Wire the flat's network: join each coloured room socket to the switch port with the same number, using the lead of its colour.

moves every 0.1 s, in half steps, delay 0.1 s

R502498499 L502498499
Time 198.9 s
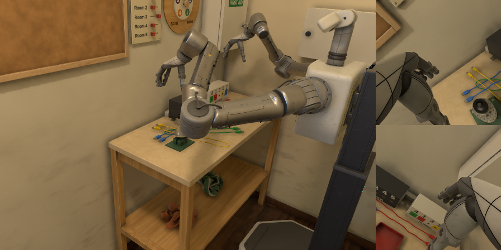C526 R572590665500600500421500561104t509490633i525612635m507613635r489613631e651602671 L490598549500600500579500439104t509510633i525388635m506387635r489387631e513592456

Ri499500500m500498500
Ri497500500m499479498r500489501
Ri494500500m498453484r499455493
Ri493500499m500441458r499437468
R504498499m501457454r500446443
Rm502481466r501474449
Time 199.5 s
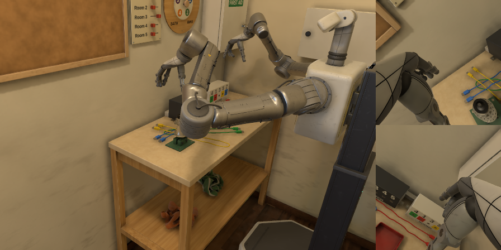C526 R572590665500600500421500561075t509490633i517612634m506551598r488549601e651602671 L490598549500600500579500439104t509510633i525388635m506387635r489387631e513592456

Rr501494475
Rm500499493r501499493
Rm500500495r501500497
hold
Rr500501498
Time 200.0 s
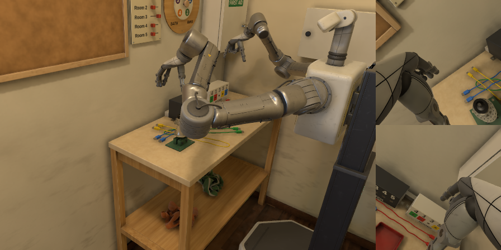C526 R572590665500600500421500561074t509490633i517612634m506547581r490543572e651602671 L490598549500600500579500439104t509510633i525388635m506387635r489387631e513592456

R499504496498498501500t500504501i499492502e503502500
R489524483495496504500t501508501i499489502e518502504
R476548468492492506500t502510500i500486501e534498509
R465568454487486510500t502511500i500488500e542502508
R459580446484484512500t501509500i500490500e527526499
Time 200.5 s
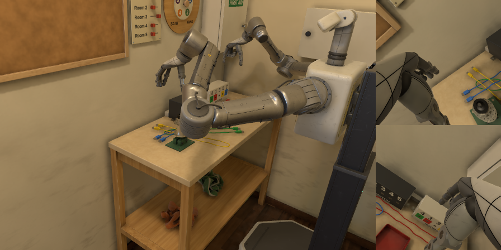C526 R567599659497600495417500557055t510501634i516597636m507547580r489544571e657601672 L490598549500600500579500439104t509510633i525388635m506387635r489387631e513592456

R456586443481482512500t502510500i500491500
R455590441481482512500t502510500i500490500
R453588442481482512500t502510500i500489500
R455588441481484512500t502510500i500489500
R456586443480484510500t502510500i500489500
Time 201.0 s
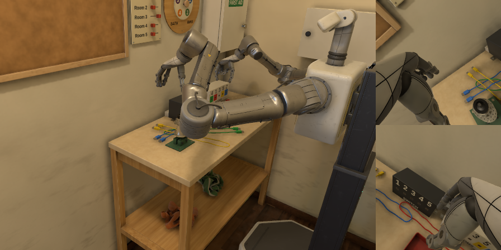C526 R555621644490597478410500543032t513515634i516581636m507547580r489544571e656618667 L490598549500600500579500439104t509510633i525388635m506387635r489387631e513592456

R459584446482484509500t501508500i500494500 L504498499
R465570454486486508500t501507500i500495500
R473552465489490506500t499498500i500496499
R487526483t500510498i501485496m500500498r500500498
R498508494t500501500i500499500m500501500r500499500
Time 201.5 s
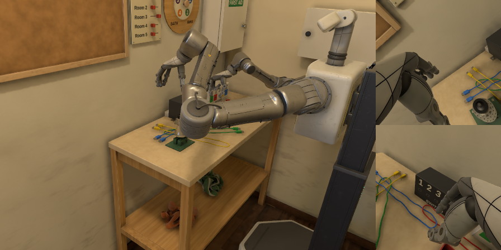C526 R546637634489594466406501534019t514523634i517570635m507547580r489544571e654630660 L490598549500600500579500439104t509510633i525388635m506387635r489387631e513592456

Rt501504500r500500501
Rt500505499i500499500m500501500r500500501
Rt500501500i499503500m500500501
hold
R503496500
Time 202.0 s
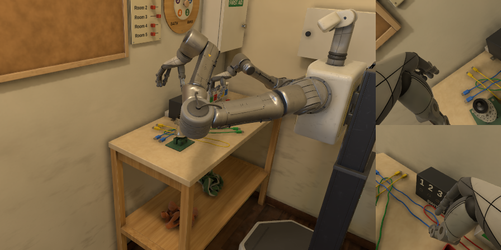C526 R546637634488593466406500534015t515529633i516572635m507547580r489543572e654630660 L490598549500600500579500439104t509510633i525388635m506387635r489387631e513592456

Rt500499501
hold
hold
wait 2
R503492500 L503492500
R503478500e498480501 L503478500e498482504
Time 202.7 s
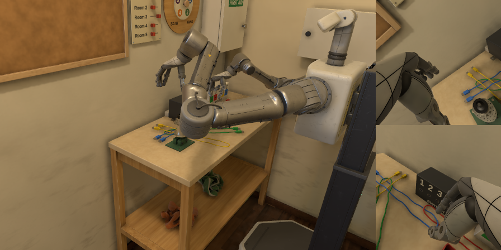C526 R546636634488593466406500534016t515528634i516573635m507547581r489543572e654630660 L490598549500600500579500439104t509510633i525388635m506387635r489387631e513592456

R503460498e498462501 L502460499e498466504
R503446498e497450500 L503444498e498452504
R504444499e496450501 L504442499e498452507
R503448500e496452501 L503448500e498454507
R501454502e497456500 L503456500e498458504
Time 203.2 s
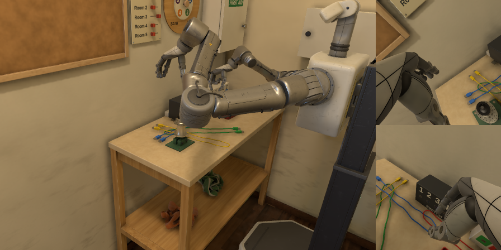C526 R546624634488593466406500534016t515528634i516573635m507547581r489543572e653619661 L490586549500600500579500439104t509510633i525388635m506387635r489387631e512581456

R500458500e499458498 L503458500e500460503
R502464499e502462496 L503464500e501464502
R504480499e502476496 L504478499e501478502
hold
hold
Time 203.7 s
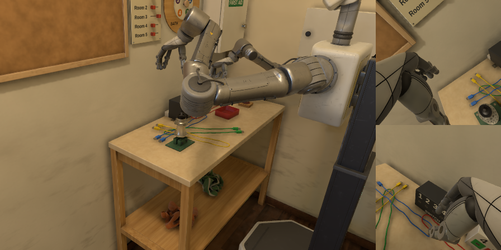C526 R546618634488594467406500534016t515528634i516573635m507547581r489543571e654611660 L491579549500600500579500439104t509510633i525388635m506387635r489387631e513573456

hold
hold
hold
B498506501
B495520502
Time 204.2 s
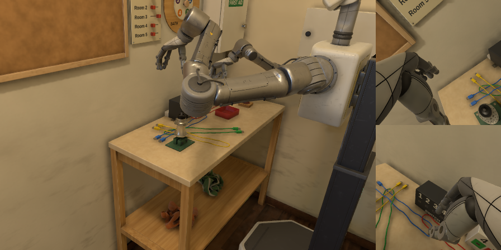C526 R546618634488593466406500534016t515528634i516573635m507547581r489543571e654611660 L490579548500600500579500439104t509510633i525388635m506387635r489387631e513574455

B492536504
B489548506
L492502483 B487555507
B486556507
B488550506
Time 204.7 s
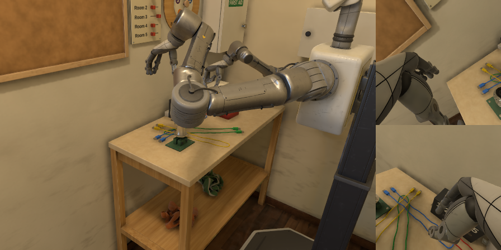C526 R534618608489594466405500532016t515528634i516573635m507547581r489543571e641611637 L479580522500600500580500441104t509510633i525388635m506387635r489387631e504573430

B491538505
B495523503
hold
hold
hold
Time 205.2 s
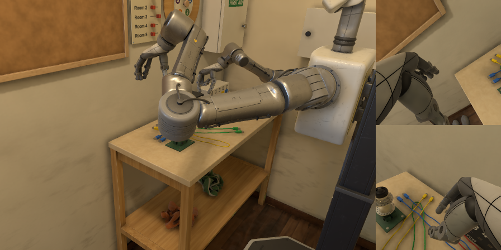C526 R529618598489593466405500531016t515528634i516573635m507547581r489543571e636611627 L475580511500600500581500441104t509510633i525388635m506387635r489387631e500574419

hold
hold
hold
hold
hold
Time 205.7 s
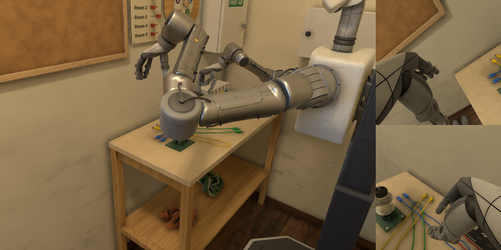C526 R528618597489594466405500531016t515528634i516573635m507547581r489543571e635611627 L475579510500600500581500441104t509510633i525388635m506387635r489387631e500574418

hold
R503498500
R500500497
R484512489497496502500
R465528481492492503500
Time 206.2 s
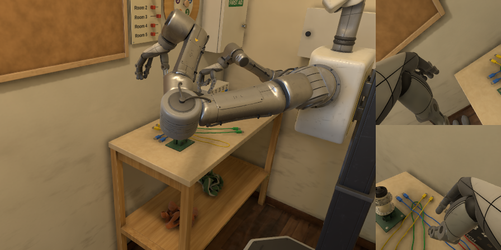C526 R527619597489593465405500530016t515528634i516573635m507547581r489543571e635612627 L475579511500600500581500441104t509510633i525388635m506387635r489387631e500574419

R443544471487490503500
R425554464485488504500
R417556460484486505500
R414554460482486506500
R411552460482486506500
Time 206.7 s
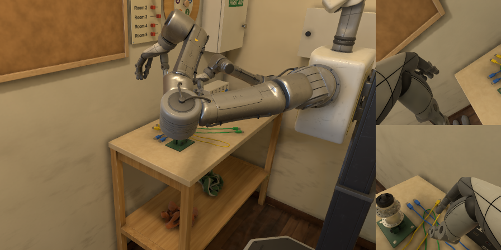C526 R509632588492587452402501519016t515528634i516573635m507547581r489543571e621617618 L475580511500600500581500441104t509510633i525388635m506387635r489387631e500574419

R411550460484486505500
R411550460484486505500
R414554460484486505500
R422564461485486504500
R434572463484488502500
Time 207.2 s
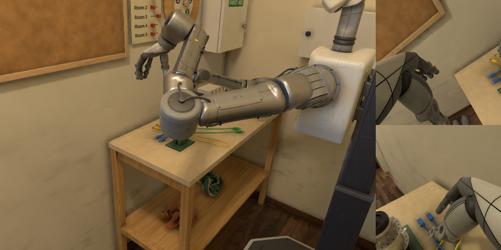C526 R486646577498579438400501505016t515528634i516573635m507547581r489543571e601615604 L475580511500600500581500441104t509510633i525388635m506387635r489387631e500573419

R456570468488492501500
R477562477492494503500
R493536488
hold
hold
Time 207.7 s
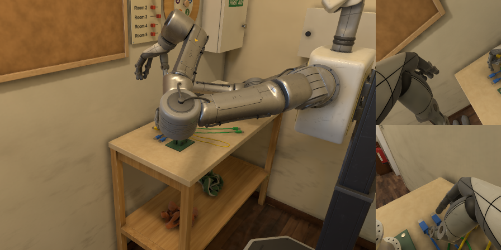C526 R479658572500574433400500499016t515528634i516573635m507547581r489543571e591613594 L475579511500600500581500441104t509510633i525388635m506387635r489387631e500573419

R504498502
hold
hold
hold
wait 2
R506496498
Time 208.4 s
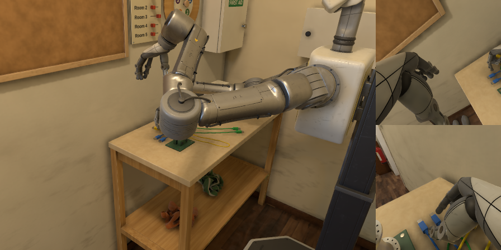C526 R479659572500574433400500500016t515528634i516573635m507547581r489543571e591613594 L475579511500600500581500441104t509510633i525388635m506387635r489387631e500573419

hold
hold
hold
R504510479499500498500
R506524458
R505536451
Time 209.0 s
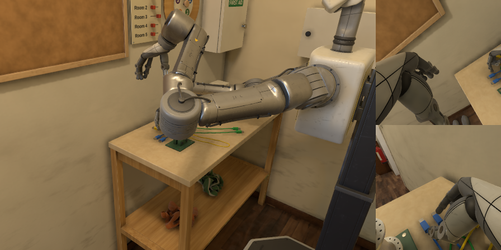C526 R480661568501574433400501500016t515528634i516573635m507547581r489543571e592615592 L475579511500600500581500441104t509510633i525388635m506387635r489387631e500573419

R504538462
R506536478
R504526489
R503512498
hold
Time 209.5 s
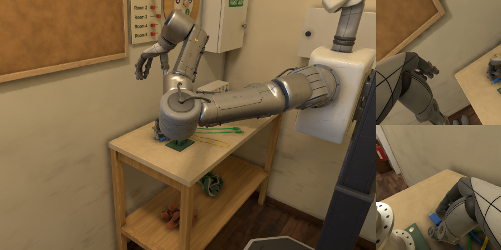C526 R480668562500574433400500500017t515527634i516573635m507547581r489543571e591618588 L475579511500600500581500441104t509510633i525388635m506387635r489387631e500573419

hold
hold
R509500498
R514498499t500502500i500499500
R513498497t501505500i500496500
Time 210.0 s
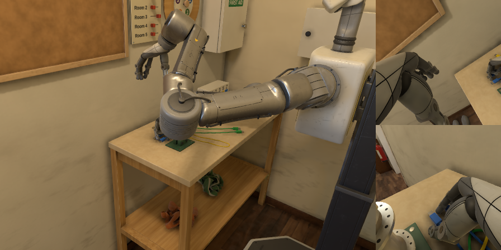C526 R481668562501574433400501500014t515530634i516573635m507547581r489543571e592619588 L475580511500600500581500441104t509510633i525388635m506387635r489387631e500574419

Ri501493500
Rt501504500i500496500
Rt500504500i500496500
Rt501504500i500496500
Rt500500499i500499500
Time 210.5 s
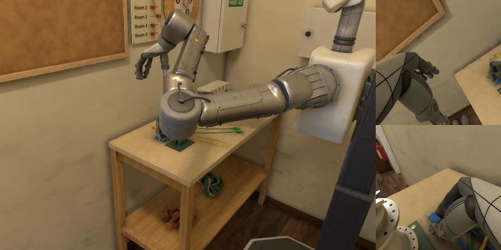C526 R481668562501574433400501500007t516534634i517567636m507547581r489543571e593619589 L475579511500600500581500441104t509510633i525388635m506387635r489387631e500573419

Rt501514495i502486495m500500498r500500498
Rt503527489i505474489m500500496r500500497
Rt502521493i504481493r500500497
Rt501515496i501486495m500500497r500500497
Rt501513496i497485494m500500497r500500497
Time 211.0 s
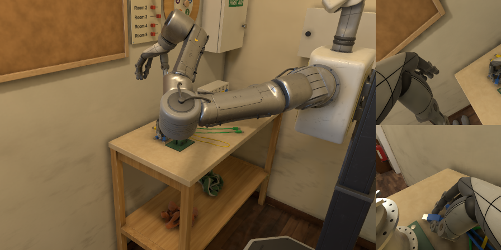C526 R481669562500574433400500500001t517538633i521564635m507547577r489543568e593619589 L475579511500600500581500441104t509510633i525388635m506387635r489387631e500573419

Rt501513496i499485494m500500497r500500497
Rt501512496i500487495m500500497r500500497
R504492502t502513496i501486495m500500497r500501497
R502472509500506500500t502515495m500500497r500501497
R499446518500512500500t502516495i503484494m500500497r500501497
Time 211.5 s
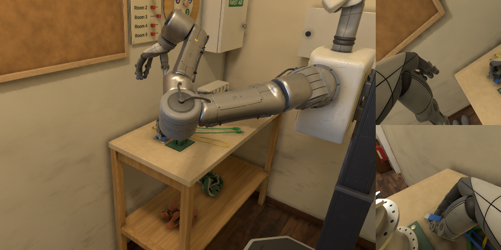C526 R481667563500574433400501501002t516538633i517564635m507548572r489544563e594620590 L475580511500600500581500441104t509510633i525388635m506387635r489387631e500573419

R505426529498522501500t502517495m500500497
R512416539498532501500t502520493i503479492m500500497r500501498
R520426540500538500500t502518494i502481493m500501498
R525440539500538500500t503522492i504478491m500501498r500502499
R531456537500538500500t503525490i505475489
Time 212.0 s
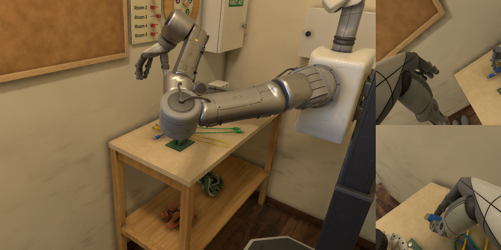C526 R483649572482574436404501528002t517538634i517564635m507548568r489546560e605624597 L475579511500600500581500441104t509510633i525388635m506387635r489387631e500573419

R532466536498538501500t504529487i506471486
R536474533498538501500t504533484i506467482
R538480534500540500500t505536482i508464480
R540484532500540500500t505535482
R539488531500540500500t505535482e529534478
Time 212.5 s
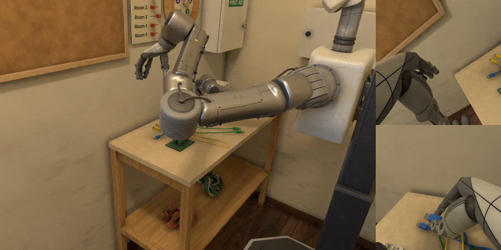C526 R491642581460574446419500559001t517539633i517564635m507549567r489547560e616635595 L475579511500600500581500441104t509510633i525388635m506387635r489387631e500573419

R540492530500538500500t505535482
R542494528500538500500t505535482
R543496530500538500500t505535482
R543500530500540497500t505535482e520520480
R542502528500540497500t505535482e521512494
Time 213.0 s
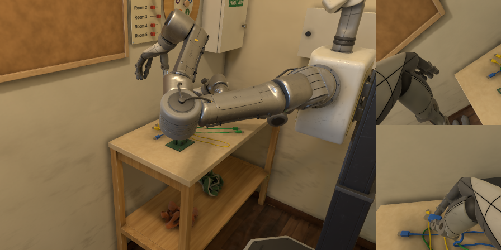C526 R500641590444574462444500583001t517539633i517564635m507549567r489547560e623642588 L475579511500600500581500441104t509510633i525388635m506387635r489387631e500574419

R542502528500540500500t505534483e520512493
R543504527500538500500t504534483e518512491
R542506528500538500500t504534483e515508496
R540506530502540499500t504534483e508508491
R539508528502540499500t504534483e502510483
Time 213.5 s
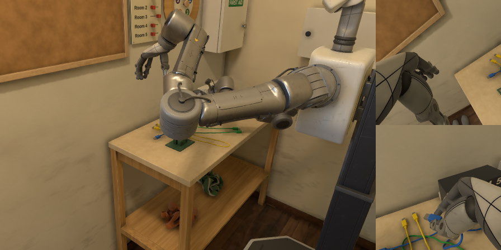C526 R510641598434574483476500597001t517539633i517564635m507549567r489547560e628645587 L475579511500600500581500441104t509510633i525388635m506387635r489387631e500574419

R536508528500540497500t504534483e500504490
R537510529499538498500t504534483e498498501
R534512532500538500500t504534483e494498499
R533514530502540499500t504534483e493498500
R529516531500540497500t504534483e486492505
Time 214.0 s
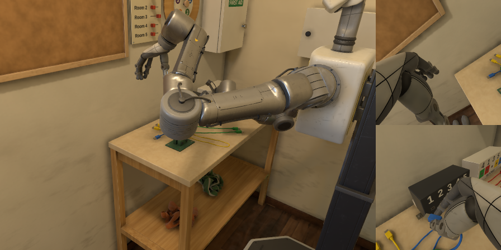C526 R518644607433574506510500600001t517539633i517564635m507549567r489547560e628646586 L475579511500600500581500441104t509510633i525388635m506387635r489387631e500574419

R528516534500540497500t504534483e484494499
R524520535500538500500t504534483e480498487
R520522535500540500500t503530486i507467483e477498480
R514530537500540500500t503529487i506468484e470496480
R506536538502538499500t502523490i505474488
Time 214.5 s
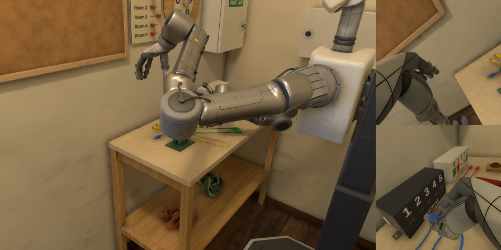C526 R524650617439574529543501590001t517539633i517564635m507549567r489547560e624645583 L475579511500600500581500441104t509510633i525388635m506387635r489387631e500573419

R498540537502532499500t502522491i505475489
R492536529500524500500t501514495i503483493m500500499r500500499
R495522516500514500500t501516494i504481492
R500508507t501521492i504477490m500501500
Rt501515495i502483494
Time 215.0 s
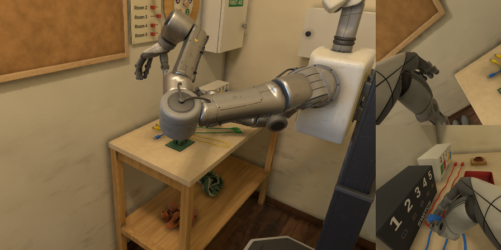C526 R522657623446574540559500581002t517538633i518564635m507549567r489547559e618644580 L475580511500600500581500441104t509510633i525388635m506387635r489387631e500574419

Rt501515495m500500501r500500501
Rt501516495
Rt501516495i503483493
R500500500t501516495
R500500500t501516494
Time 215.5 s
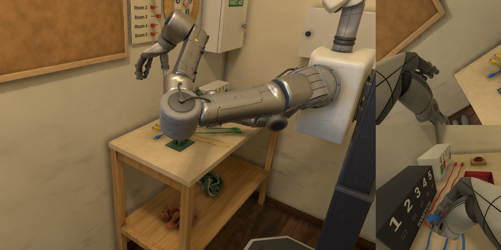C526 R522657624446574540559500581003t516538634i518564635m507549567r489547560e618644580 L475579511500600500581500441104t509510633i525388635m506387635r489387631e500574419

Rt501516494
Rt501516495
Rt501516495
Rt501516495
R500500503500496500500t501516495
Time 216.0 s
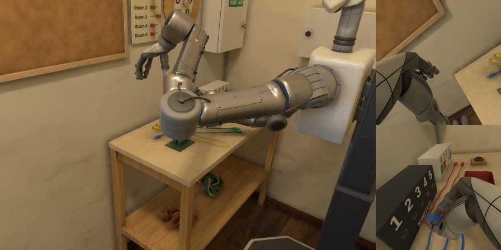C526 R522657623446574540559500581003t516538634i518564635m507549567r489547560e618644580 L475579511500600500581500441104t509510633i525388635m506387635r489387631e500574419

R493500508502486503500t501516495
R490502513502484503500t501516495
R488500514502488503500t502518493i503482492
R488498514501492502500t501517494i502483493
R490498510t502516494i502484494
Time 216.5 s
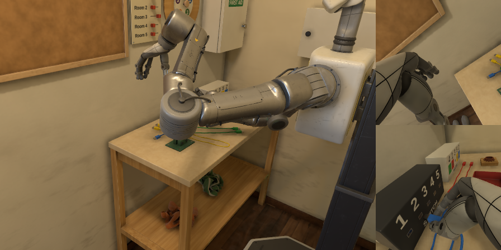C526 R519658626441573535551499586002t517538634i518564635m507549567r489547560e620644583 L475579511500600500581500441104t509510633i525388635m506387635r489387631e500574419

R493498508t502516495
R494498505t502516495
R496498505t501515495
Rt501515495
R501498502t501515495
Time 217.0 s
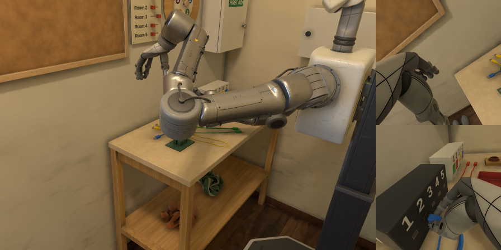C526 R517658627441573535550499586002t517538634i518564635m507549567r489547560e618643583 L475579511500600500581500441104t509510633i525388635m506387635r489387631e500574419

Rt502515495
Rt502515495
Rt502515495
Rt502515495
Rt502515495
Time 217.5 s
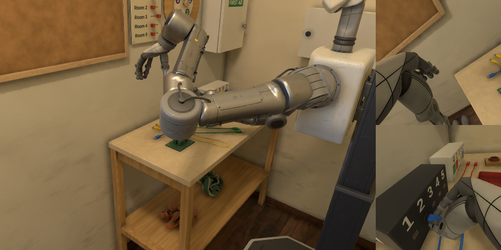C526 R517658627441573535550499586002t517538634i518564635m507549567r489547560e618643583 L475579511500600500581500441104t509510633i525388635m506387635r489387631e500574419

hold
R498500504
R495502506
R492500509t502518494i502481493
R490500510t503522491i504477490e489488509
R490500510t504526489i505474488e487488510
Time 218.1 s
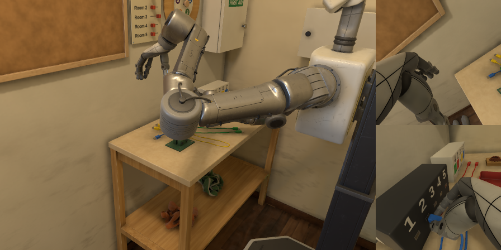C526 R516658629441573535550499586002t517538634i520564635m507549567r489547560e617642584 L475579511500600500581500441104t509510633i525388635m506387635r489387631e500574419

R489498511t504529487i503470485
R483498511t504534484i496469484
R487502510t504537481i505464480
Rt504537481
Rt503537481
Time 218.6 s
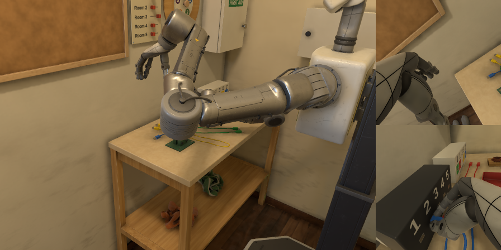C526 R514658630441573535550499586002t517538633i518563634m507549567r489547560e615640585 L475579511500600500581500441104t509510633i525388635m506387635r489387631e500574419

Rt503537481
R492502506t502537481i507464480
R494502505t501533484i506467483
R498500504t503526489i505475489
R503500500t502521492i503481492
R504500499t502517494i503485494
R506500498t501514496i502487496
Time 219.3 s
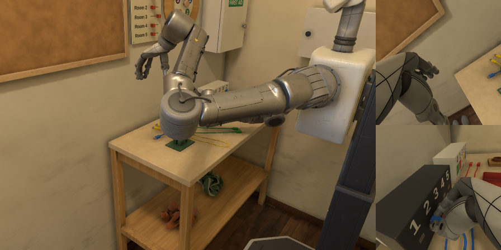C526 R514658630441573535550499586002t516538634i517563634m507549567r489547560e616641585 L475580511500600500581500441104t509510633i525388635m506387635r489387631e500574419

R508500497t501512496i502489496
R506500495t501508498i501493498
Rt500502499i500498499
Rt500499500i500499500
R506498498i500500499
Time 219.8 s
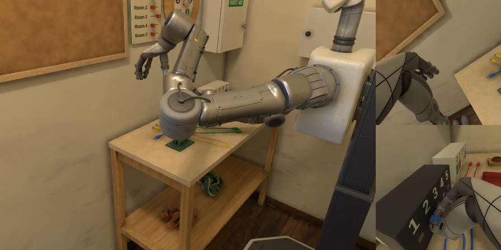C526 R514658629441573535550499586004t516536634i517565635m507549568r489547560e616641584 L475580511500600500581500441104t509510633i525388635m506387635r489387631e500574419

R506498498t500499500
Ri500500499
Rt500498500i500502500
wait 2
Rt500498500m500500502r500498504
Ri499501501m500498508r500499505
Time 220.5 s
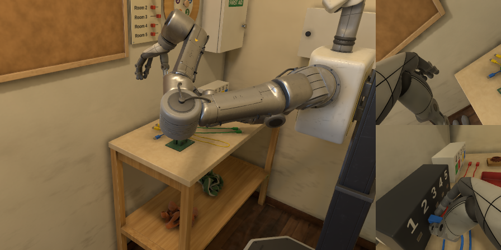C526 R515658629441573535550499586009t516533634i517567634m507549568r489546561e617641584 L475579511500600500581500441104t509510633i525388635m506387635r489387631e500574419

Rm500499505r500499506
Ri499501500m500499508r500499506
Rm500500506r500499505
Rr500498504 Li498500500m499509500r500503500
Li496500500m499532493r499526500
